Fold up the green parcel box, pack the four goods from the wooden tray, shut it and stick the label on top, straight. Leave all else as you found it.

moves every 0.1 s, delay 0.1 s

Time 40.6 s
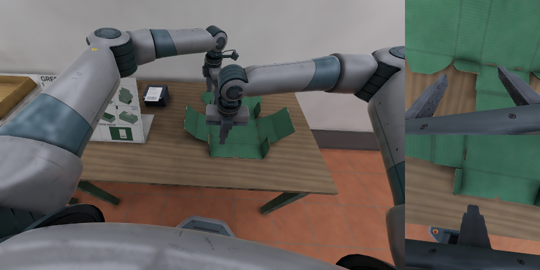C554 R519627331500600500600500496000e603550326 L514630399501600499523498403102e444552352 E509554

R483526489 L500517500501518501500
R492521495 L500513499501514500500
R497512498 L500507499501508500500
R500506499 L500503499501504500503
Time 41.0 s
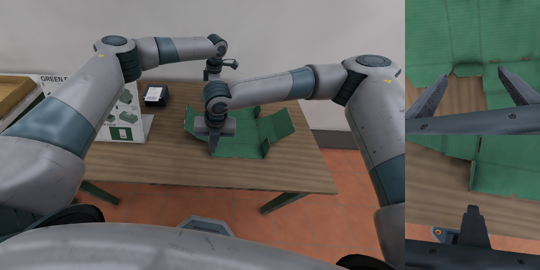C554 R512636327500600500600500496000e595557328 L514637399500600500498500400102e445556352 E509554

hold
L500500499500500500500
hold
hold
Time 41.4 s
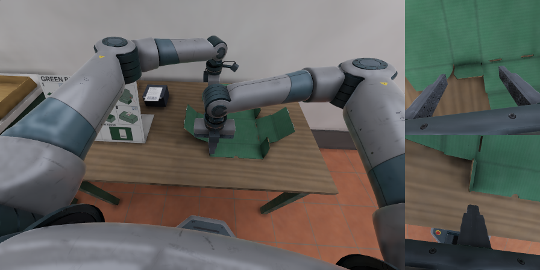C554 R512637327500600500600500496000e595557328 L514637399500600500496500400105e445556352 E509554

hold
R496505503500501500500e496500501 L499505501500501500493e503500500
R493511507500502500500 L498513502500502500492
R493523508500502500500 L498524502
R495532505 L498532501500501500489
